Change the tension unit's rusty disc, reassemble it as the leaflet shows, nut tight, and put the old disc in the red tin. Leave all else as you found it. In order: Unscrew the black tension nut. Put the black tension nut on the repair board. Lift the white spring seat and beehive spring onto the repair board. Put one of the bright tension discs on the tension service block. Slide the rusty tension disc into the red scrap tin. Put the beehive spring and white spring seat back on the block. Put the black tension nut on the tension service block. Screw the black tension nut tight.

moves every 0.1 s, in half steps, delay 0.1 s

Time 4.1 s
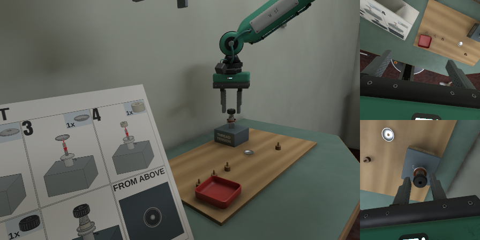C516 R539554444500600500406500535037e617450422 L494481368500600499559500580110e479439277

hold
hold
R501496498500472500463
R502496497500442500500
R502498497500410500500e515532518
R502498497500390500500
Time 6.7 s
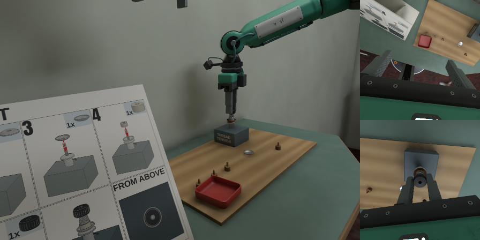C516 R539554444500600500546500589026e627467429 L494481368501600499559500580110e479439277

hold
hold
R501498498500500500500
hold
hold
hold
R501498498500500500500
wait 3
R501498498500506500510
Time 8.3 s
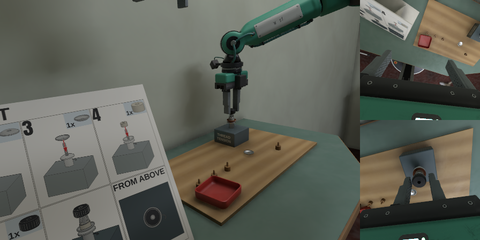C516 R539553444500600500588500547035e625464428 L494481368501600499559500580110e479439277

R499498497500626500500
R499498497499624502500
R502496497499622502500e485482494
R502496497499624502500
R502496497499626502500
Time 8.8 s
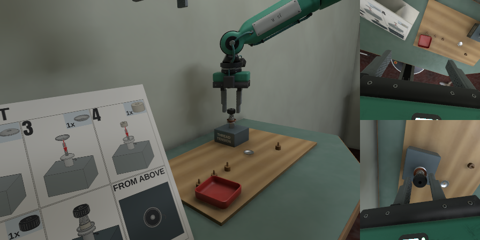C516 R539553444500600500580500441035e622458426 L494481368500600499559500580110e479439277

R499498497500624500500
R499498497498624499500
R499498497498624499500
R502498497500624500500e484486491
R502496497502624501500e491494495
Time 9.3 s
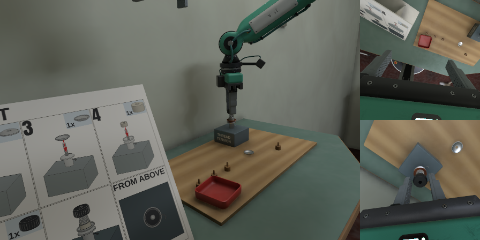C516 R539554444501600500482500402035e617451422 L494481368501600499559500580110e479439277

R502496497499624502500e497504501
R499496497499626502500e491500500
R501498498500624500500e494504503
R499498497500624500500e495506504
R502498497500624500500e493502501
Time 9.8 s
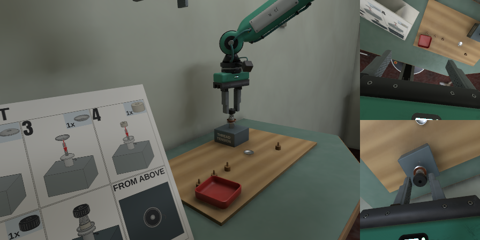C516 R539553444500600500403500474035e617450422 L494481368501600499559500580110e479439277

R502498497500624500500e495504501
R499496497500626500500e493502501
R501498498497624501500e493502501
R501498498499624502500e493500501
R502498497500624500500e489498499
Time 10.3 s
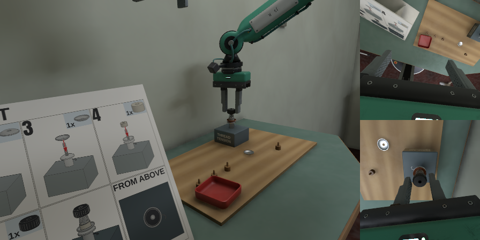C516 R539554444500600500434500575035e617450422 L494481368501600499559500580110e479439277

R500496496500616500500
R499496497500576500500
R499496497500530500500
hold
hold
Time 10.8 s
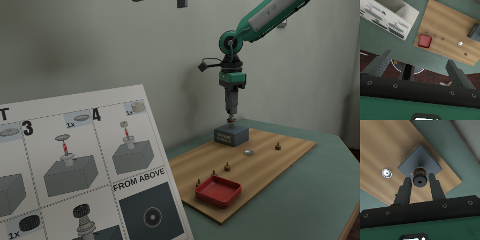C516 R539553444500600500485500599035e614447420 L494481368501600499559500580110e479439277

hold
hold
R499496497500472500465
R501498498500442500500
R501498498500410500500e520534521
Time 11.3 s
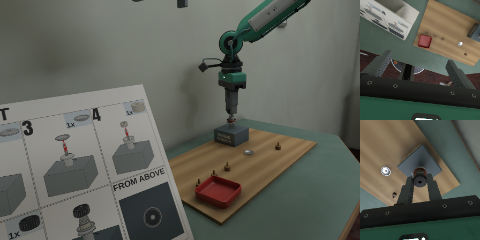C516 R539553444500600500465500594025e616449421 L494481368501600499559500580110e479439277

R501498498502388501500
R501498498502378501500
R501498498502376501500e515536518
R501498498503378499500
R501498498503376499500e512534516
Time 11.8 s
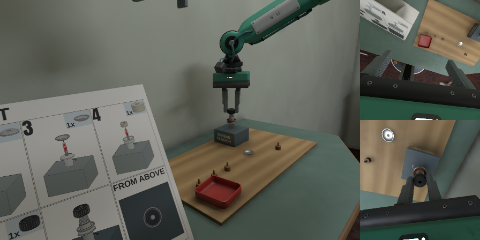C516 R539553444500600499401500515025e621457425 L494481368501600499559500580110e479439277

R501498498502376501500
R501498498502376501500
R501498498502376501500
R501498498502376501500e506526510
R501496498500376500500
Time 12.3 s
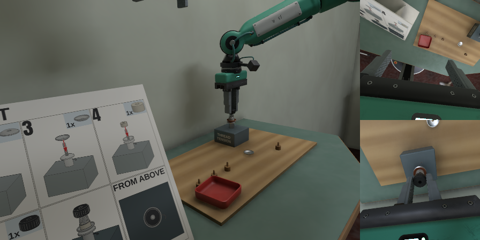C516 R539553444500600500443500418025e625463428 L494481368501600499559500580110e479439277

R501496498503374499500e496508502
R501496498503376499500
R501496498503376499500
R501496498503376499500e493498501
R501496498503378499500
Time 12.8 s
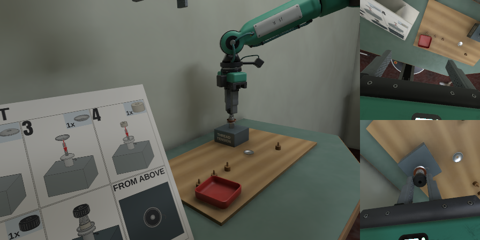C516 R539553444500600500549500413025e626465429 L494481368501600499559500580110e479439277

R501496498503376499500
R501496498503376499500e492494498
R501496498502376501500
R501496498502374501500
R501496498502374501500e496500500
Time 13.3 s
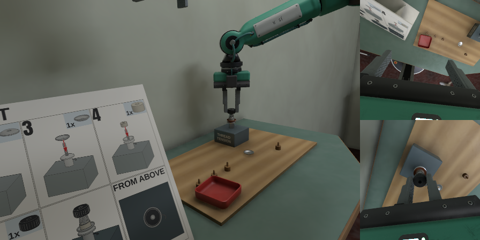C516 R539553444500600500600500506025e626465429 L494481368501600499559500580110e479439277

R501496498502374501500
R500496496503376499500
R500496496503384499500
R502496497502426501500
R502496497500472500500
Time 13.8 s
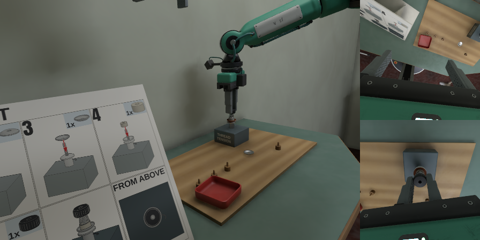C516 R539553444500600500550500587025e627467429 L494481368501600499559501580110e479439277

hold
hold
R501496498500528500510
R502496497500560500500
R500496496500592500500
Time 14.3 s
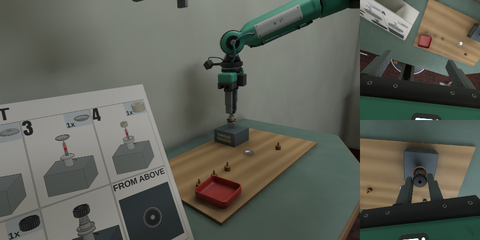C516 R539553444500600500565500576035e626465429 L494481368500600499559500580110e479439277

R499498497500610500500
R499498497500620500500e485484494
R501498498499624502500
R502498497499626502500
R499496497499624502500
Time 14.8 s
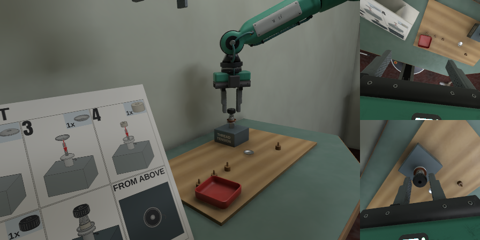C516 R539553444500600500595500470035e623460427 L494481368501600499559501580110e479439277

R500496496500624500500
R501496498500624500500
R501498498499624502500e481478489
R501498498499626502500
R502498497499626502500
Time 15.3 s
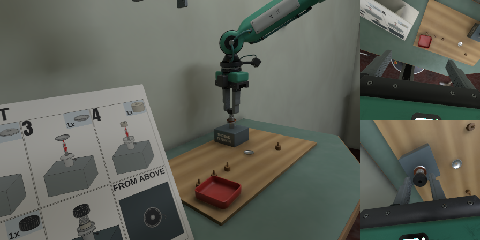C516 R539553444500600500525500403035e619453423 L494481368501600499559500580110e479439277

R499496497500622500500e483488493
R499496497500624500500e492504502
R501498498498624499500e496506502
R501498498499626502500e496504502
R502498497499624502500e492498498
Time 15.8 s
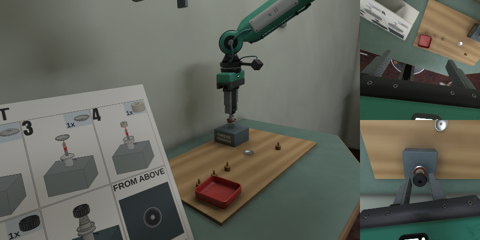C516 R539553444500600500424500435035e617451422 L494481368501600499559501580110e479439277

R500496496500622500500e495502501
R500496496500624500500e491500500
R501498498500626500500e493502501
R501498498500624500500e493502501
R501498498497624501500e495502501
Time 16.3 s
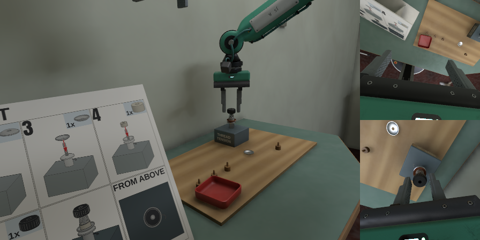C516 R539553444500600500408500540035e617450422 L494481368501600499559500580110e479439277

R501498498499624502500e496504502
R502498497500624500500
R502498497498616499500e475482488
R499494497500574500500
R499496497500530500500
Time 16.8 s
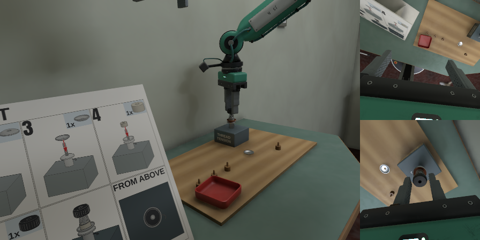C516 R539553444500600500482500598035e614447420 L494481368501600499559500580110e479439277

hold
hold
R501498498500472500465
R500498496500440500500
R501498498502410501500e519534520
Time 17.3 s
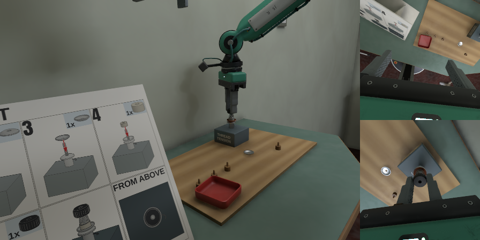C516 R539553444500600500465500594026e615448421 L494481368501600499559500580110e479439277

R501498498502390501500
R501498498502378501500
R501498498502376501500e517536519
R501498498502376501500
R501498498502378501500
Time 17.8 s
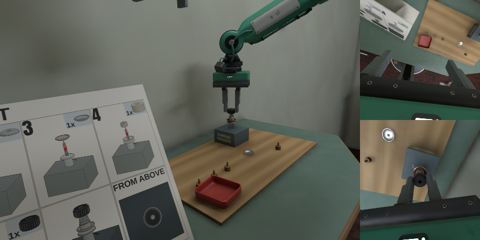C516 R539553444500600499401500515025e621457425 L494481368501600499559500580110e479439277

R501498498502378501500e510532515
R501498498502376501500
R501498498502374501500
R501498498502376501500e506526510
R501498498502376501500
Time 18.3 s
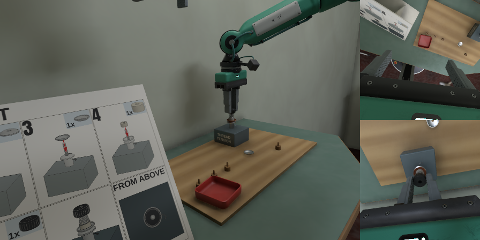C516 R539553444501600499443500418025e625463428 L494481368501600499559500580110e479439277

R501498498502376501500
R501496498502376501500e496500500
R501496498503376499500
R501496498503374499500
R501496498502376501500e496498500
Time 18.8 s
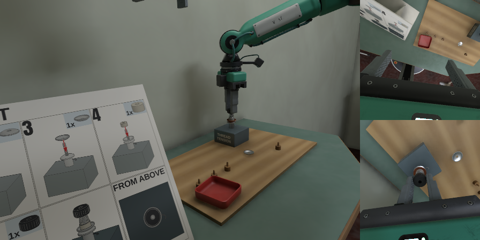C516 R539553444501600499549499413025e626465429 L494481368501600499559500580110e479439277

R501496498502376501500
R501496498502374501500e494496499
R501496498502376501500
R501496498503376502500
R501496498502376501500e496498500
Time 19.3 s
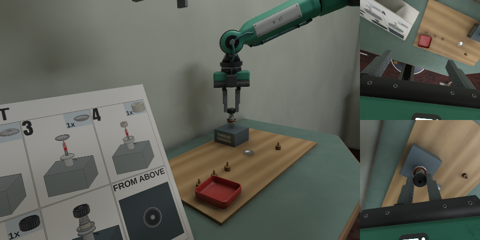C516 R539553444500600500600500507025e626466429 L494481368501600499559500580110e479439277

R501496498502376501500
R499496497502376501500
R499496497503386499500
R501496498502428501500
R501496498502470501500
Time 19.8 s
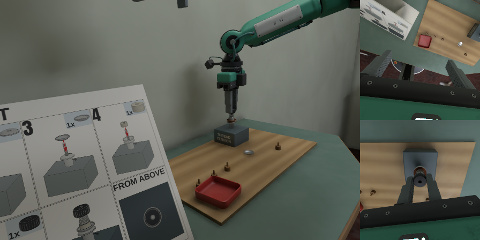C516 R539553444500600500551500586025e627467429 L494481368500600499559501580110e479439277

hold
hold
R499496497500528500510
R499496497500560500500
R500498496500590500500
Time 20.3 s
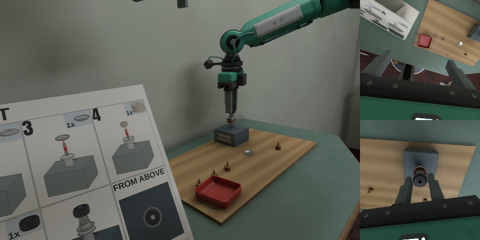C516 R539553444500600500565500576035e626465429 L494481368500600499559501580110e479439277

R502498497500610500500
R502498497500622500500
R501498498500624500500
R501498498500624500500e483482493
R499496497499624502500
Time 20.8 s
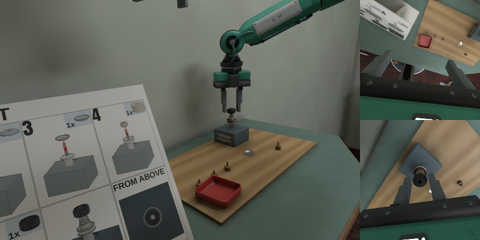C516 R539553444500600500598500481035e623459427 L494481368501600499559500580110e479439277

R502498497499626502500
R500496496500624500500
R500498496498626499500 L500498496
R499496497499626502500
R501498498499622502500e477478487
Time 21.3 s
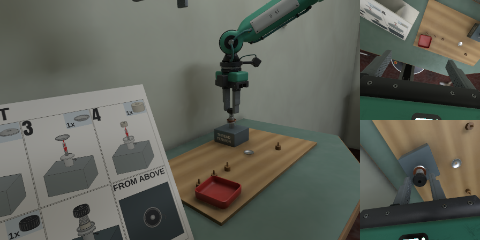C516 R539553444500600500525500403035e618452423 L494481368501600499559500580110e479439277

R501496498500624500500e487492495
R501498498500624500500e495508504
R502498497500624500500e495504501
R502498497499624502500e496504502
R499498497499624502500e493502501
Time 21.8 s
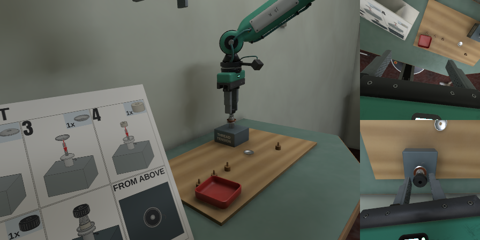C516 R539553444500600500424500435035e617450422 L494481368501600499559501580110e479439277

R501498498498624499500e493502501
R501498498498624499500e493502501
R499498497500624500500e491498500
R502498497500622500500e495502501
R502496497500624500500e496504502
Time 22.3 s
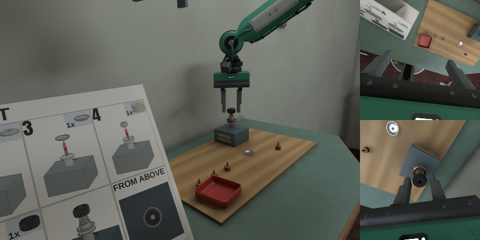C516 R539553444500600500409500540035e617450422 L494481368501600499559500580110e479439277

R501498498499624502500e495504501
R499498497499624502500
R500498496498616499500e470478483
R500496496498574499500
R501496498500528500500
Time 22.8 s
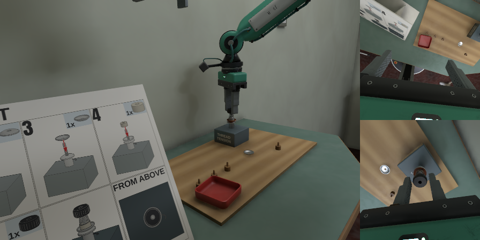C516 R539553444500600500483500598035e614446419 L494481368501600499559500580110e479439277

hold
hold
R499498497500472500464
R500498496500442500500
R502498497502410501500
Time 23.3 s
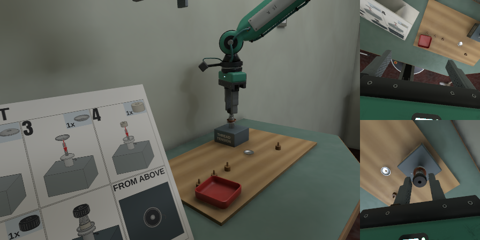C516 R539553444500600500466500594026e615448420 L494481368501600499559500580110e479439277

R501498498502388501500e521538524
R501498498503378499500
R501498498503378499500
R501498498503376499500e515536518
R501498498502376501500
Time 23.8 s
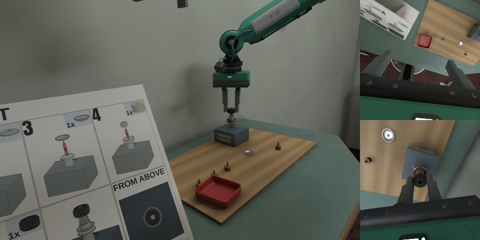C516 R539553444500600500401500516025e621456425 L494481368501600499559500580110e479439277

R501498498502374501500
R501498498502376501500
R501498498502376501500e509530512
R501498498502378501500
R501498498502376501500
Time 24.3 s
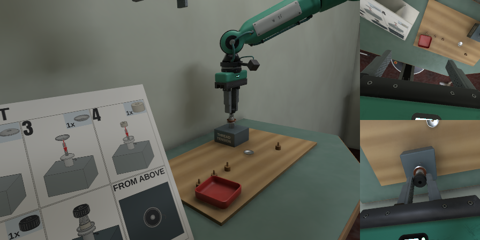C516 R539553444500600500443500418025e625463428 L494481368501600499559500580110e479439277

R501498498500376500500
R501498498501374498500e495502501
R501498498503376499500
R501498498502374501500
R501498498502376501500e493500501
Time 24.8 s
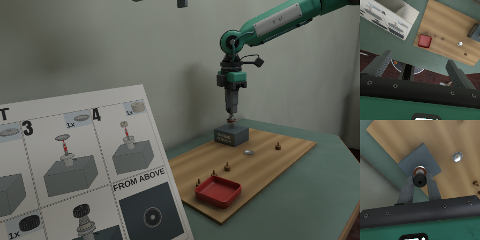C516 R539553444500600499549499413025e626465429 L494481368501600499559500580110e479439277

R501498498503376499500
R499498497503376499500
R500496496502376501500e494498499
R500496496502376501500
R500496496502376501500
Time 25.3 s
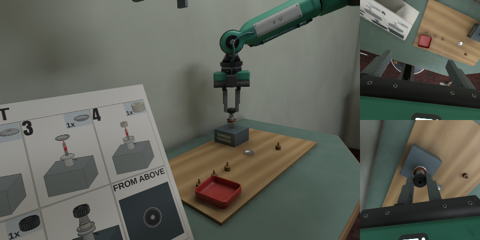C516 R539553444500600500600500506025e625464428 L494481368501600499559501580110e479439277

R500496496502376501500e493500501
R500496496502376501500
R500496496502386501500
R502496497500428500500
R502496497500472500500
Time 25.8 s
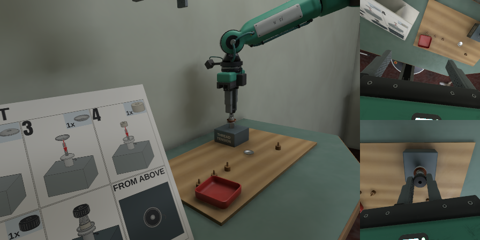C516 R539553444500600500551500586025e626466429 L494481368501600499559501580110e479439277

hold
hold
R502496497500528500510
R502496497500560500500
R499498497500590500500
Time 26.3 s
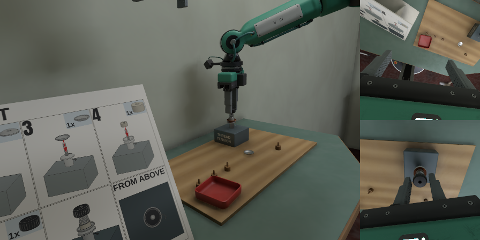C516 R539553444500600500566500575035e626464428 L494481368500600499559500580110e479439277

R499498497500610500500e484486496
R499498497500622500500
R501498498499624502500
R502496497499624502500
R502496497499624502500
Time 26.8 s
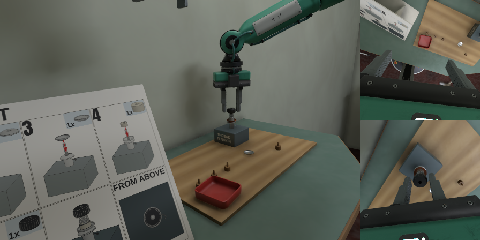C516 R539553444500600500598500480035e623459426 L494481368501600499559501580110e479439277

R499496497498626499500e480480491
R499498497498626499500
R501498498500624500500
R499496497500622500500
R502498497499622502500e484486491
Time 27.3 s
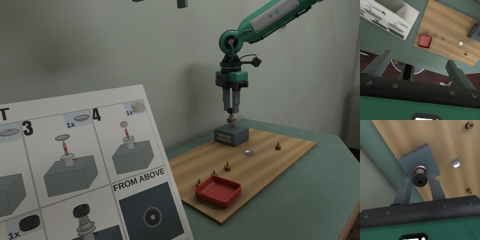C516 R539553444501600500524499403035e618452423 L494481368501600499559501580110e479439277

R502496497499624502500e489494496
R501498498500626500500e495504501
R499496497500624500500e491500500
R501498498500624500500e493502501
R499498497500624500500e495502501
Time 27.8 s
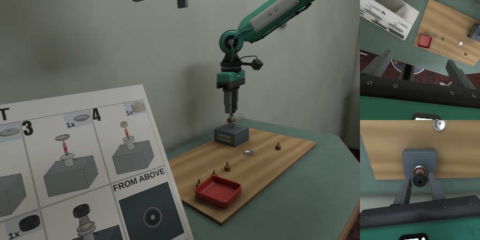C516 R539553444500600500423500436035e617450422 L494481368501600499559501580110e479439277

R502498497500624500500e491500500
R502498497500624500500e495502501
R501496498499624502500e491500500
R501498498497624501500e493502501
R501498498498626499500e496506502
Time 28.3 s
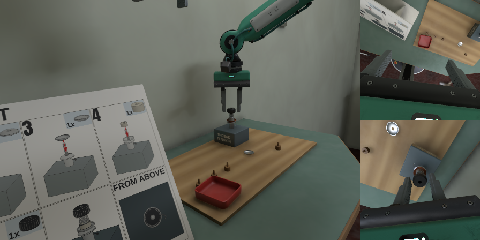C516 R539553444500600500409500542035e617450422 L494481368500600499559500580110e479439277

R500498496500622500500e491500500
R500498496500624500500
R500496496500614500500
R501494498500572500500e479484488
R501496498500528500500
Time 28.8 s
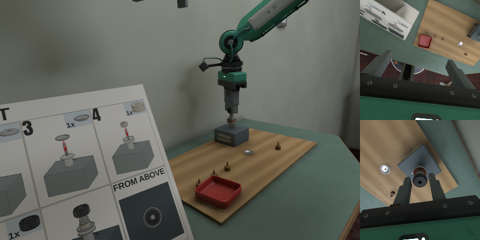C516 R539553444500600500482500598035e613445419 L494481368501600499559500580110e479439277

hold
hold
R500498496500472500465
R500498496500442500500
R501498498500410500500
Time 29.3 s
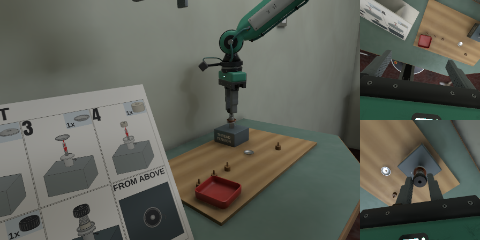C516 R539553444500600500466500594026e615447420 L494481368501600499559500580110e479439277

R501498498502388501500e523538525
R501498498502378501500
R501498498503376499500
R501498498503376499500e515536518
R501498498502376501500
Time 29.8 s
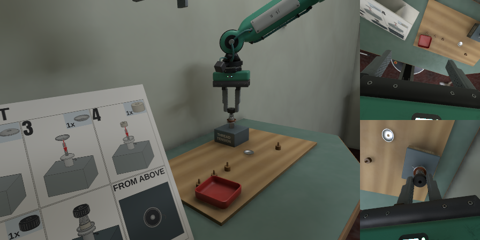C516 R539553444500600500401500516026e621455425 L494481368501600499559500580110e479439277

R501498498502376501500
R501498498502376501500e509530512
R501498498502376501500
R501498498502374501500
R501498498503376499500e503526511
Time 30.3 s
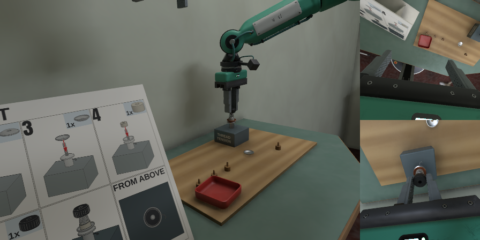C516 R539553444500600499443499418026e625462428 L494481368501600499559500580110e479439277

R501498498503378499500
R501498498502376501500e496506502
R500498500502376501500
R500498500503376499500
R500498500503376499500e494498499
